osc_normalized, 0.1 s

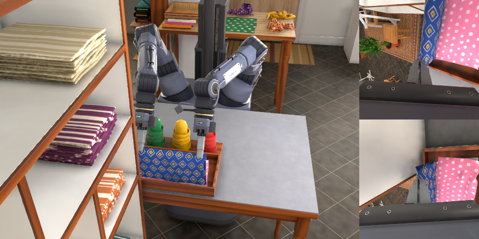R 728 -126 143, 55 0 -84, -84 0 -55, 2. L 729 83 144, 55 0 -84, -84 0 -55, 2. Base. Camera 1716 233 940, -82 -18 -55, -20 98 -2

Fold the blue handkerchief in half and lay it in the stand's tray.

[-0.028, -0.002, -0.019, -0.001, 0.008, -0.007, 0.90, -0.032, -0.002, -0.016, 0.000, 0.000, 0.000, 0.90, 0.000, 0.000, 0.000]
